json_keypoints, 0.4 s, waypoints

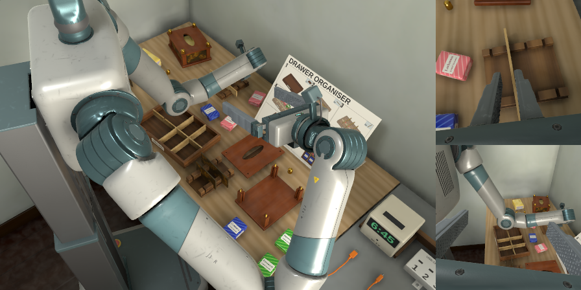R 389 -154 580, -22 91 -34, 97 19 -14, 128. L 556 471 73, -20 58 -79, 95 31 -1, 21. Base. Camera 108 -726 1205, 20 59 -78, 95 -32 0
{"right": {"points": [415.4, -263.9, 620.7, 316.6, -168.1, 590.3, 460.5, -140.4, 570.1]}, "left": {"points": [580.3, 401.5, 167.7, 575.7, 477.4, 72.6, 536.5, 464.6, 73.2]}, "base": [0.0, 0.0, 0.000]}

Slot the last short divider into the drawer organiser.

{"right": {"points": [414.4, -264.0, 621.0, 315.6, -168.3, 590.5, 459.6, -140.5, 570.3]}, "left": {"points": [585.1, 412.4, 131.1, 579.3, 488.7, 36.4, 540.4, 474.9, 36.6]}, "base": [0.1, 0.0, 0.000]}
